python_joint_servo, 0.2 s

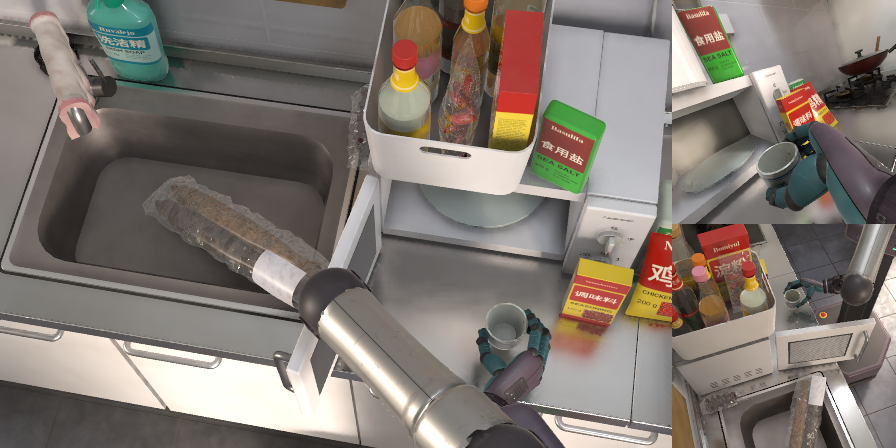R joints -3 112 -9 110 63 -91 104, 294 -231 846, 81 -41 -42, -32 -91 27, 59, tips 14 9 124, 21 86 125, 4 81 125, -12 78 122, -27 85 109. Torso joints 861. Camera -64 231 2476, 37 -19 -91, -56 -83 -6
arm.servo_j([-0.059, 1.957, -0.156, 1.920, 1.092, -1.587, 1.809])
arm.gripper.move(0.059)
arm.move_thumb(0.014, 0.009, 0.124)
arm.move_index(0.021, 0.086, 0.125)
arm.move_middle(0.004, 0.081, 0.125)
arm.move_ring(-0.012, 0.078, 0.122)
arm.move_little(-0.027, 0.085, 0.109)
torso.move(0.861)

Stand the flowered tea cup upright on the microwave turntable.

arm.servo_j([-0.102, 1.942, -0.254, 1.926, 0.970, -1.581, 1.826])
arm.gripper.move(0.045)
arm.move_thumb(0.016, 0.024, 0.123)
arm.move_index(0.021, 0.077, 0.125)
arm.move_middle(0.004, 0.075, 0.124)
arm.move_ring(-0.012, 0.077, 0.122)
arm.move_little(-0.027, 0.084, 0.109)
